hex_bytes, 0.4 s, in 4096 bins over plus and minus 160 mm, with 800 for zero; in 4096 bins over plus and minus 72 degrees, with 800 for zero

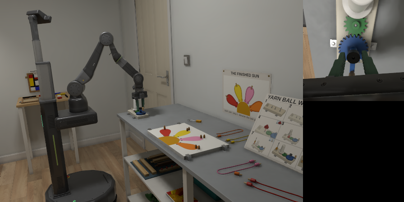R -112 474 1908, 0 100 0, 83 0 56, 34. Base. Camera 551, -1 22 98, 100 6 0

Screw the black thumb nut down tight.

7FB8017F87F77FA2B9B02800800800
